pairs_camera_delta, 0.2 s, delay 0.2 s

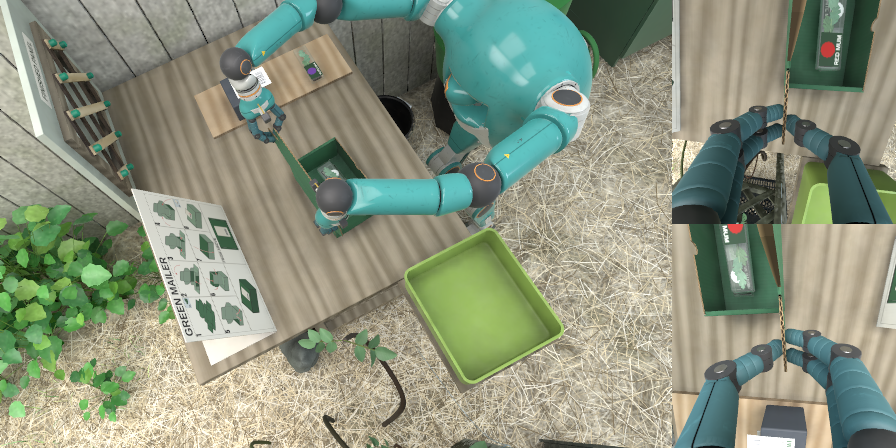R -169 -240 1272, 25 53 81, -83 54 -10, 0, tips 0 -7 142, 12 7 144, -12 8 145. L -3 -6 1150, 0 20 98, 83 -55 11, 0, tips 0 8 145, 12 -7 146, -12 -7 146. Base. Camera 1254, -11 -39 -92

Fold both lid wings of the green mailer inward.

R: position x=+12 y=-5 z=+0 rotation rx=+1.6 ry=+5.6 rz=+13.7 thumb thumb_x=+0 thumb_y=+13 thumb_z=-7 index index_x=+0 index_y=-10 index_z=-4 middle middle_x=+0 middle_y=-11 middle_z=-5 | L: position x=+10 y=-9 z=+2 rotation rx=-1.8 ry=-5.8 rz=-13.8 thumb thumb_x=+0 thumb_y=-19 thumb_z=-11 index index_x=+0 index_y=+15 index_z=-7 middle middle_x=+0 middle_y=+16 middle_z=-8 | base forward=+0 left=+0 turn_left=+0.0
